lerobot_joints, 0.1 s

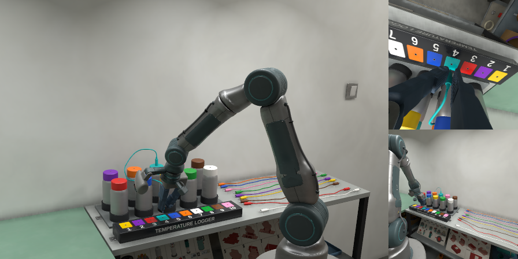R joints -21 15 121 -24 26 54, 529 143 93, 37 -5 -93, 22 97 4, 11. Torso joints 18. Base. Camera -544 979 691, 72 -66 -22, -67 -74 3
{"j1.pos": -20.9, "j2.pos": 15.1, "j3.pos": 120.8, "j4.pos": -23.7, "j5.pos": 26.3, "j6.pos": 53.9, "grip.pos": 12, "t1.pos": 18.4, "forward.pos": 0.0, "left.pos": 0.0, "turn_left.pos": 0.0}

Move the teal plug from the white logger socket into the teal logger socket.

{"j1.pos": -21.0, "j2.pos": 15.2, "j3.pos": 121.4, "j4.pos": -25.2, "j5.pos": 25.6, "j6.pos": 55.2, "grip.pos": 0, "t1.pos": 18.4, "forward.pos": -0.1, "left.pos": 0.1, "turn_left.pos": 0.0}
